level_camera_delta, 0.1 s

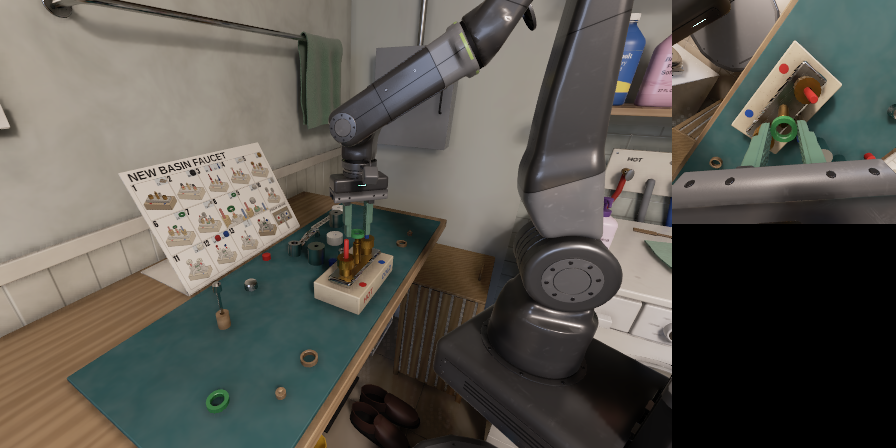R 45 290 596, 0 100 0, -97 0 -24, 31. Base. Camera 441, 0 42 91, 100 0 0

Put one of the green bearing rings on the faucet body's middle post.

R500511500500500500492 B500500500
